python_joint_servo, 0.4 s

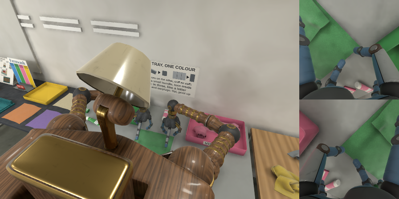R joints 28 80 -97 91 79 -83 -27, 704 -57 864, 0 0 -100, -3 100 0, 43, tips 0 -31 179, 146 0 158, 0 31 179, -146 0 157. L joints 39 89 -106 97 86 -74 -29, 697 170 865, 0 0 -100, -3 100 0, 42, tips 0 31 179, 146 0 158, 0 -31 179, -146 0 157. Torso joints 313. Base. Camera -249 -229 1908, 75 27 -60, 34 -94 -1
right.servo_j([0.488, 1.388, -1.690, 1.593, 1.385, -1.453, -0.473])
right.gripper.move(0.043)
right.move_thumb(0.000, -0.031, 0.179)
right.move_index(0.146, 0.000, 0.158)
right.move_middle(0.000, 0.031, 0.179)
right.move_ring(-0.146, 0.000, 0.157)
left.servo_j([0.673, 1.546, -1.856, 1.697, 1.503, -1.293, -0.508])
left.gripper.move(0.042)
left.move_thumb(0.000, 0.031, 0.179)
left.move_index(0.146, 0.000, 0.158)
left.move_middle(0.000, -0.031, 0.179)
left.move_ring(-0.146, 0.000, 0.157)
torso.move(0.313)
base.move(0.000, 0.000, 0.000)

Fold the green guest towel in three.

right.servo_j([0.462, 1.372, -1.695, 1.546, 1.367, -1.442, -0.474])
right.move_ring(-0.145, 0.000, 0.158)
left.servo_j([0.662, 1.525, -1.864, 1.660, 1.490, -1.285, -0.528])
left.move_index(0.145, 0.000, 0.158)
